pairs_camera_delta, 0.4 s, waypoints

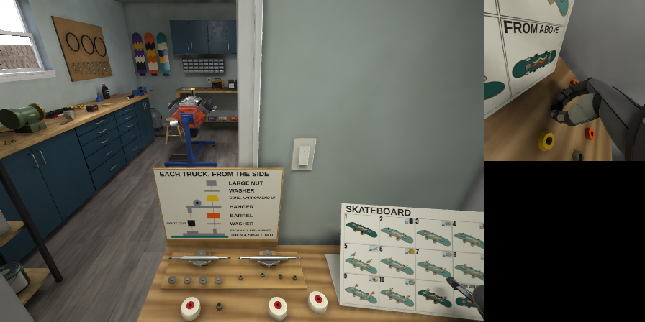R 641 457 555, 0 90 43, 100 0 0, 20, tips 13 23 105, 20 56 105, 5 56 105, -8 34 56. Base. Head 0 25. Camera 672, 0 -90 -43

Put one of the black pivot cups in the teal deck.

position x=+0 y=+0 z=+0 grip=-20 thumb thumb_x=+0 thumb_y=+8 thumb_z=+0 index index_x=+0 index_y=-6 index_z=+0 middle middle_x=+0 middle_y=-8 middle_z=+0 ring ring_x=+1 ring_y=+0 ring_z=+0 | base forward=+0 left=+0 turn_left=+0.0
